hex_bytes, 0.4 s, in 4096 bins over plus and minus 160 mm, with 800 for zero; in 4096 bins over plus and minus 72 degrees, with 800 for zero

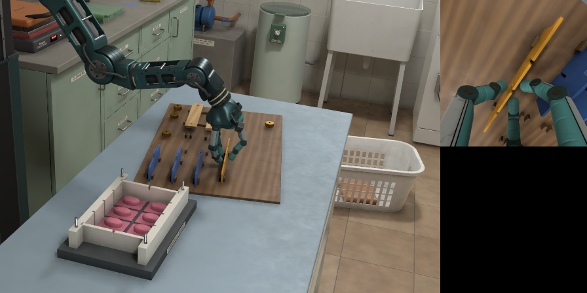R 68 756 1512, 6 100 0, -99 6 10, 25, tips 0 -20 153, 18 10 153, -18 10 152. Base. Camera 800, 3 44 90, 100 -8 0

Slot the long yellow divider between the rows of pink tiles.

800800800800800800EC18008588027967D07F58487D5801800800800
